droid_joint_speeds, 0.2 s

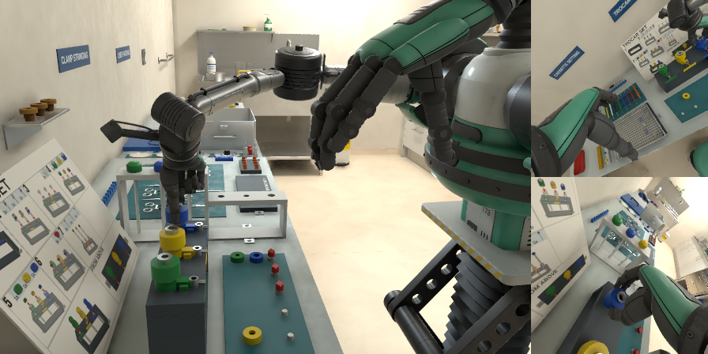R joints 95 12 -101 65 73 -110 138, 554 -114 159, 1 0 -100, 4 -100 0, 37, tips 14 20 125, 24 71 126, 7 73 126, -10 41 61, -21 40 55. L joints 90 90 -44 138 95 -95 48, 324 275 378, 0 0 -100, -100 0 0, 96, tips 15 12 123, 21 -106 124, 4 -106 125, -13 -107 122, -28 -104 102. Torso joints 343. Base. Camera 476 653 483, -11 -94 -32, -99 11 2

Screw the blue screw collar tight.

[-0.10, -0.37, 0.04, -0.88, 0.35, -0.29, 0.63, 0.78, 0.005, -0.007, 0.001, 0.000, 0.000, 0.000, 0.000, 0.000, 0.000, 0.000, -0.003, 0.005, -0.001, -0.003, 0.006, 0.00, -0.01, 0.00, 0.02, 0.00, -0.01, 0.02, 0.00, 0.000, 0.000, 0.000, 0.000, 0.000, 0.000, 0.000, 0.000, 0.000, 0.000, 0.000, 0.000, 0.000, 0.000, 0.000, 0.003, 0.000, 0.000, 0.00]
